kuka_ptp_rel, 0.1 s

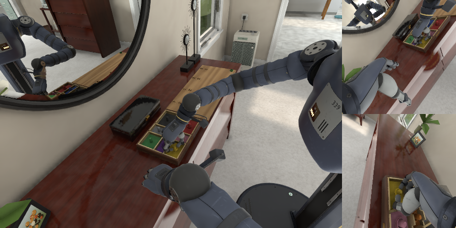R joints 53 26 -59 93 48 -66 13, 577 -33 811, 1 0 -100, 74 67 1, 9, tips 18 30 107, 18 63 109, 7 45 64, -10 42 57, -22 41 52. L joints 101 63 -101 109 -90 51 -173, 539 226 951, 0 0 -100, -77 64 0, 96, tips 15 12 123, 21 -106 124, 4 -106 125, -13 -107 122, -28 -104 102. Torso joints 629. Base. Camera 443 475 1461, 19 -73 -65, -98 -18 -9

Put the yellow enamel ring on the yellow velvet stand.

R: PTP_REL {A1 0.06, A2 0.04, A3 0.05, A4 0.11, A5 0.06, A6 -0.12, A7 0.03}
R: GRIP(9.4)
R: SET_thumb({thumb_x 0.0, thumb_y -1.5, thumb_z 0.5})
R: SET_index({index_x -0.5, index_y 2.5, index_z 0.5})
